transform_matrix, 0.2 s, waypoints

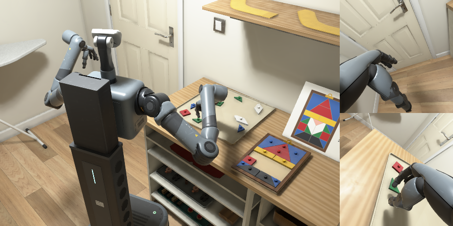R 382 -323 71, -1 -1 -100, 55 83 -1, 14, tips 17 25 124, 25 68 125, 6 43 74, -13 40 66. L 450 426 228, 0 0 -100, -100 0 0, 96, tips 17 13 122, 29 -106 123, 6 -107 125, -18 -107 121. Base. Camera -999 -796 1105, 74 36 -57, 42 -91 -3
right matrix: -0.834 0.551 -0.011 0.382 0.551 0.834 -0.009 -0.323 0.004 -0.013 -1.000 0.071; gripper: 0.014; thumb: 0.017 0.025 0.124; index: 0.025 0.068 0.125; middle: 0.006 0.043 0.074; ring: -0.013 0.040 0.066
left matrix: 0.000 -1.000 0.000 0.450 -1.000 0.000 0.001 0.426 -0.001 0.000 -1.000 0.228; gripper: 0.096; thumb: 0.017 0.013 0.122; index: 0.029 -0.106 0.123; middle: 0.006 -0.107 0.125; ring: -0.018 -0.107 0.121
base: 0.000 0.000 0.000

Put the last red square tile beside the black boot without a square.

right matrix: -0.895 0.446 -0.003 0.415 0.446 0.895 -0.004 -0.271 0.001 -0.005 -1.000 0.071; thumb: 0.016 0.025 0.124; index: 0.026 0.068 0.125; middle: 0.006 0.044 0.074
left matrix: 0.000 -1.000 0.000 0.451 -1.000 0.000 0.001 0.426 -0.001 0.000 -1.000 0.228
